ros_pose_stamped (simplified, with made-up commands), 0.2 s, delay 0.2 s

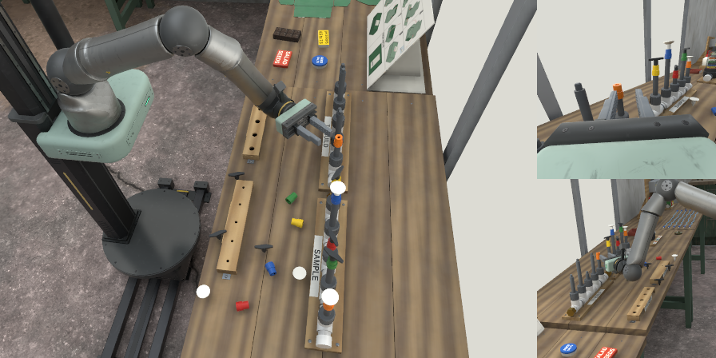R 689 -37 157, 76 -64 8, -64 -77 -1, 32. Camera 700 -746 959, -13 57 -81, 99 15 -5
pose: {position: {x: 0.6889, y: -0.0371, z: 0.1568}, orientation: {x: 0.637, y: -0.237, z: 0.691, w: 0.247}}
gripper: {position: 0.0319}

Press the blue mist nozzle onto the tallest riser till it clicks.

pose: {position: {x: 0.6514, y: -0.1208, z: 0.1521}, orientation: {x: 0.718, y: -0.308, z: 0.585, w: 0.216}}
gripper: {position: 0.0324}
